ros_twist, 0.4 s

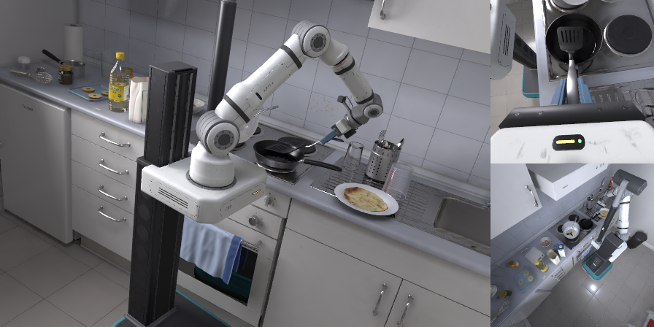R 224 477 179, -60 -2 -80, -3 100 0, 22. Base. Camera 824 -1053 771, -47 77 -42, 80 58 16

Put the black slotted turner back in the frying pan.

twist: {linear: {x: 0.004, y: 0.000, z: -0.138}, angular: {x: 0.00, y: -0.23, z: 0.01}}
gripper: {position: 0.000}
cmd_vel: {linear: {x: 0.000, y: 0.000}, angular: {z: 0.000}}
